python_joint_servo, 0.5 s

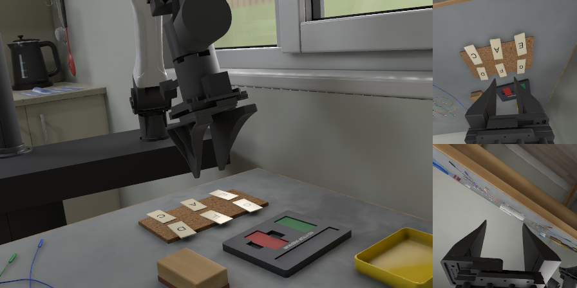R joints 2 -30 176 -35 90 -29, 349 -310 73, 93 3 -37, -21 87 -45, 75. L joints 6 26 90 50 96 12, 458 264 74, 25 7 -97, -11 99 4, 37. Camera 1007 50 249, -90 38 -24, 41 91 -9
right.servo_j([0.044, -0.516, 3.074, -0.613, 1.579, -0.498])
right.gripper.move(0.075)
left.servo_j([0.110, 0.456, 1.577, 0.864, 1.668, 0.201])
left.gripper.move(0.037)

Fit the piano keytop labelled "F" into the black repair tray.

left.servo_j([0.109, 0.554, 1.507, 0.859, 1.661, 0.352])
